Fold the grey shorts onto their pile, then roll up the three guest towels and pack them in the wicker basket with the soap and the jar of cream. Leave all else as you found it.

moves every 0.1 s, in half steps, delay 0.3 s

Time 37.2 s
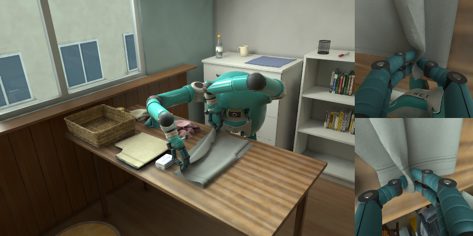C523 R496680537531591472566458438000t500485644i512502646m488502646e459634625 L548678633519597482430526566000t500513644i512497647m488498646e592601594

R527472475 L547448459503500501500
R528474474 L547450459503500501500e576478481
R527474475 L548452457503500501500e578480484
R527476475498500501500 L548454457501500502500
R528476474 L548456457501500502500
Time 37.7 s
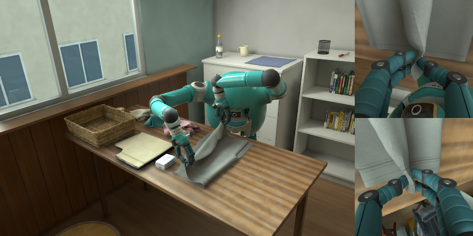C523 R503673531531591471566458438000t500485644i512502646m488502646e466632618 L559664623517597484429523567000t500513644i512497647m488498646e611595587

R530478476 L550458455
R528478474 L550458455503500501500
R528480474 L551458454
R528480474 L550460453501500502500
R530480473 L550462453
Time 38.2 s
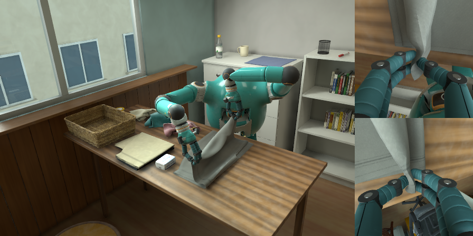C523 R510667524531591471566458438000t500485644i512502646m488502646e475629611 L572652611515598486429521567000t500513644i512497647m488498646e632593584

R530482473 L552462452e569500510
R530484473 L552464452501500502500e568502513
R530484473 L551466454e563506512
R526486478 L544474461e547506510
R518492483 L532482472500500500500
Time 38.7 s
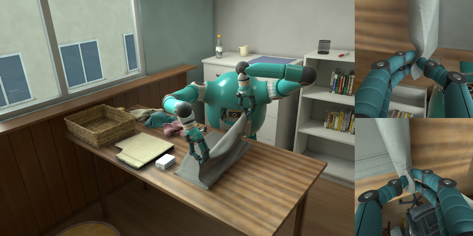C523 R518662517531591471566457438000t500485644i512502646m488502646e486626604 L586642598514598487429519568000t500513644i512497647m488498646e652594585

R509496492 L515490486
R503498498 L504496495
hold
hold
hold
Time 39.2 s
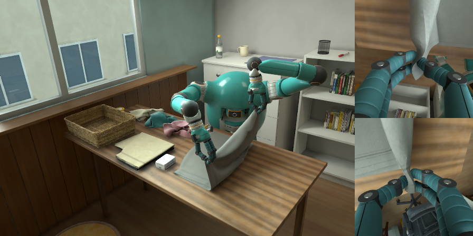C523 R523659513531591471566458438000t500485644i512502646m488502646e494624601 L594637590513598488429517568000t500513644i512497647m488498646e660595587

hold
hold
hold
hold
hold
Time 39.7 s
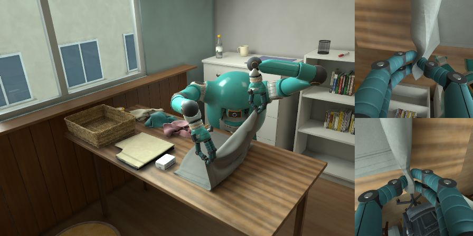C523 R523659513531590470566457438000t500485644i512502646m488502646e494624602 L594637590513598488429518568000t500513644i512497647m488498646e660595587

hold
hold
hold
R495504503 L493508507
R490510507 L484518515499498498500
R486518512 L472530523
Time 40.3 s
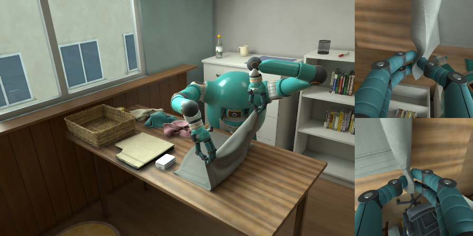C523 R523659513531590470566457438000t500485644i512502646m488502646e494624602 L594637590513598488429518568000t500513644i512497647m488498646e660595587

R484522515 L465538530498500497500
R479522516502498499500 L463542534498500497500
R479522516e468508516 L463542534498500497500
R482522517 L463542534498500497500e448496494
R480522518 L464540536496500498500
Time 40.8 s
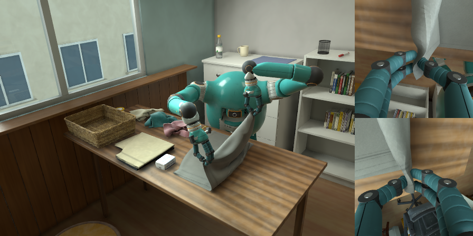C523 R520663515531591471566458438000t500485644i512502646m488502646e487627604 L588644595515598486429520567000t500513644i512497647m488498646e650595584

R480520518 L464540536496500498500
R479522519 L463542534
R479520516 L462540532499500498500
R479520516 L461540535498500497500
R480520518 L461540535495500496500
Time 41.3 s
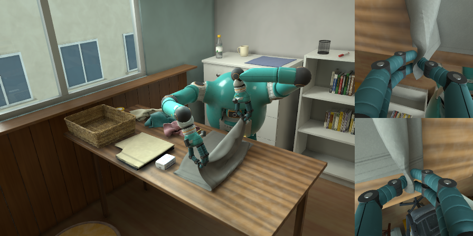C523 R515669520531591471566458438000t500485644i512502646m488502646e478630609 L578655605518597483429525566000t500513644i512497647m488498646e634596583

R479520519 L461540535495500496500
R479520519 L461538535495500496500
R479520519 L461538535496500493500e425504521
R479518519 L461538535496500493500
R477518520 L461538535494500494500
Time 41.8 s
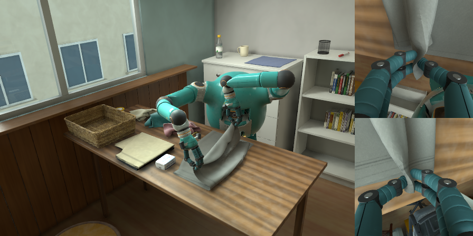C523 R509675525531591471566458438000t500485644i512502646m488502646e471633614 L568666614521596480430529565000t500513644i512497647m488498646e615598584

R477518520 L461538535495500496500
R480518520499500498500 L459536536495500496500
R479516519498500497500 L458536537494500494500
R477516520498500497500 L459532536494500494500
R480514518498500497500 L468526531495500496500
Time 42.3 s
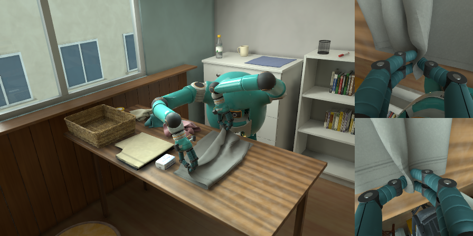C523 R503680530531591471566457438000t500485644i512502646m488502646e465635619 L557676624527593475432537564000t500513644i512497647m488498646e595602592

R486508512 L477518523
R494504506499500498500 L488510510499500498500
hold
L500500500
hold
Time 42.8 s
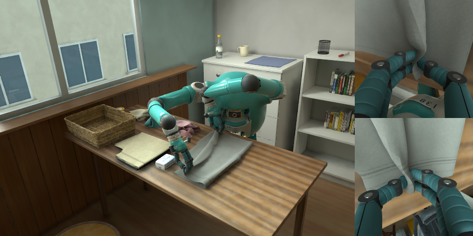C523 R499683535534589469565455439000t500485644i512502646m488502646e460637624 L549683632531591471433542562000t500513644i512497647m488498646e583606600

Ri500476485m500476485 Lt500470482m500523486
Rt500521490i500487491m500487491 L498500501t500480489i500515490m500513492
R498500501t500502498i500508498m500509498 L497498502t500500498i500493497m500491499
R497498502t500488501i500523500m500523500 Lt500514501i500478499m500477500
Rt500484503i500525501m500525501 L498498504t500518502i500476500m500475501
R499498503t500484503i500521501m500520501 L498498504t500517502i500480501m500480501
Rt500494501i500509500m500509500 L497498502t500507501i500491501m500491501
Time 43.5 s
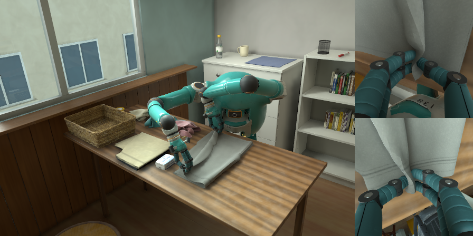C523 R499683535534589469565454439004t500486643i512507645m488507645e460637625 L549683632531591471434542562002t500512643i512493646m488493645e582606600

R497498502i500502500m500502500 L497498502i500498500m500498500
L497498502501502502500t500499500
R497500502499500503500t500501500 L498498504
R498498504i500499500m500499500 L498498504
R491494508502502503500 L489494509502500503500
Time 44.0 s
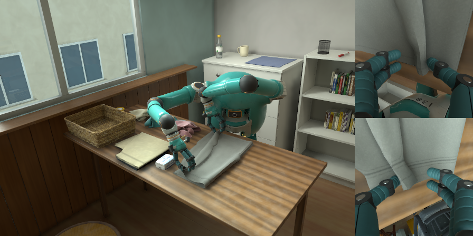C523 R498682535534589469565454439041t500470646i512529646m488529646e459637625 L548683633531591471434542562041t500530645i512472647m488471647e582606601

R484490513506502506500 L482492517504500507500
R482490517507500507500 L477492520507500507500
R484490515508500509500 L477492520508500509500
R484492515508500509500 L477492520508500509500
R484488515508500509500 L480490518508500509500
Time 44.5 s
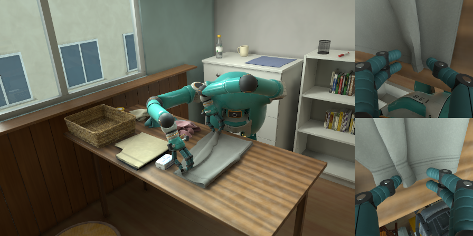C523 R496681538530591471566458438040t500471646i512528646m488528646e458635626 L545681636528592474433538563040t500529645i512472646m488472646e581606602

R488478515508500509500e503478498 L485476510509500511500
R495466511507500507500e507472496 L489462502510500512500
R498458508507500507500 L493456497512500514500
R500458512508500509500 L494456494512500514500
R504462521508500509500 L504460481513500513500
